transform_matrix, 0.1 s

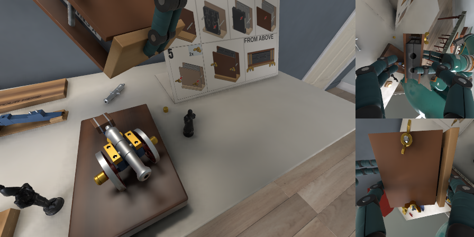R 369 146 223, 13 63 -77, -17 -75 -64, 122, tips 0 -71 146, 12 69 147, -12 68 146. L 414 222 276, -15 -69 -70, -14 -69 71, 71, tips 0 45 146, 12 -44 146, -12 -44 147. Base. Head 15 45. Camera 187 22 226, 68 18 -71, 26 -97 0
right matrix: 0.976 -0.173 0.129 0.369 -0.216 -0.747 0.628 0.146 -0.012 -0.641 -0.767 0.223; gripper: 0.122; thumb: 0.000 -0.071 0.146; index: 0.012 0.069 0.147; middle: -0.012 0.068 0.146
left matrix: 0.978 -0.144 -0.148 0.414 -0.207 -0.690 -0.694 0.222 -0.002 0.710 -0.705 0.276; gripper: 0.071; thumb: 0.000 0.045 0.146; index: 0.012 -0.044 0.146; middle: -0.012 -0.044 0.147
base: 0.000 0.000 0.000
head: 0.263 0.787

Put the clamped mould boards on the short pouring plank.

right matrix: 0.980 -0.155 0.124 0.366 -0.198 -0.732 0.652 0.152 -0.010 -0.663 -0.748 0.228; gripper: 0.107; thumb: 0.000 -0.027 0.149; index: 0.012 0.038 0.152; middle: -0.012 0.031 0.149
left matrix: 0.978 -0.144 -0.148 0.413 -0.207 -0.692 -0.691 0.221 -0.003 0.707 -0.707 0.275; gripper: 0.072; index: 0.012 -0.043 0.147; middle: -0.012 -0.045 0.147
head: 0.265 0.785
